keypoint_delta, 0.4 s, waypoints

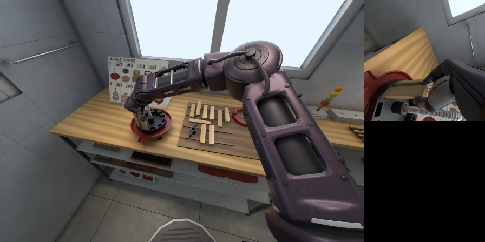R -185 347 401, 8 91 41, -97 -1 22, 13, tips 12 21 104, 13 56 106, 5 38 53, -8 36 47, -18 35 43. Base. Camera 526, 0 70 71, 100 0 0

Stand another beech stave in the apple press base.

R501497500503501499494501501t500497500i500503500m500499501r500500500l501500501 B500500500
